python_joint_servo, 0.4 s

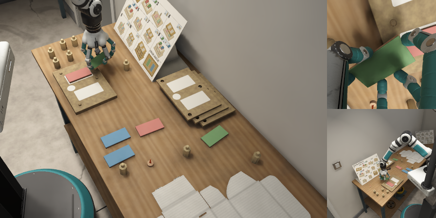R joints -44 44 104 0 32 -85, 435 366 73, 0 1 -100, -63 78 0, 48, tips 0 -35 147, 57 -19 146, 17 25 146, -17 26 146, -54 -17 146. Torso joints 802. Base. Camera 492 -687 984, 14 62 -77, 98 -18 4
arm.servo_j([-0.771, 0.763, 1.818, 0.005, 0.551, -1.488])
arm.gripper.move(0.048)
arm.move_thumb(0.000, -0.035, 0.147)
arm.move_index(0.057, -0.019, 0.146)
arm.move_middle(0.017, 0.025, 0.146)
arm.move_ring(-0.017, 0.026, 0.146)
arm.move_little(-0.054, -0.017, 0.146)
torso.move(0.802)
base.move(0.000, 0.000, 0.000)

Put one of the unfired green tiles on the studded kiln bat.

arm.servo_j([-0.660, 0.592, 2.145, 0.012, 0.405, -1.361])
arm.gripper.move(0.033)
arm.move_thumb(0.000, -0.021, 0.142)
arm.move_index(0.039, -0.013, 0.144)
arm.move_middle(0.014, 0.009, 0.139)
arm.move_ring(-0.014, 0.010, 0.140)
arm.move_little(-0.036, -0.012, 0.144)
